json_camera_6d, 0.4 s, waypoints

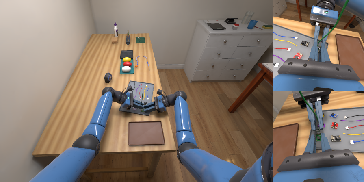R 62 115 845, -86 36 36, -1 -72 70, 21. L 30 95 830, 85 37 38, 0 71 -70, 11. Camera 707, 0 -70 -72
{"right": {"position": [0.062, 0.115, 0.845], "rotation": [-0.512, -0.595, -0.619, -0.005, -0.719, 0.695], "gripper": 0.021}, "left": {"position": [0.030, 0.095, 0.830], "rotation": [0.532, -0.595, -0.602, 0.004, 0.713, -0.701], "gripper": 0.011}}

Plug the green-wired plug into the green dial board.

{"right": {"position": [0.062, 0.115, 0.845], "rotation": [-0.515, -0.589, -0.623, -0.017, -0.720, 0.694], "gripper": 0.000}, "left": {"position": [0.032, 0.098, 0.834], "rotation": [0.532, -0.595, -0.602, 0.005, 0.713, -0.701], "gripper": 0.007}}
